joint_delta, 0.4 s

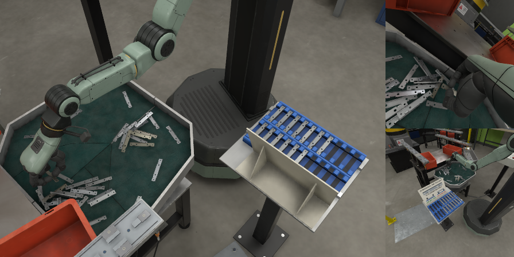R joints -20 36 64 -1 -60 2, 770 276 45, 3 2 -100, 94 33 4, 0, tips 22 43 129, 25 65 129, 8 53 76, -14 50 68. Torso joints 452. Base. Camera 620 923 1010, -26 -52 -81, -89 45 -1

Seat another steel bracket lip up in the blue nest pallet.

R498471549498480502500t501506496i500497499m500500500r500502499 B500500500
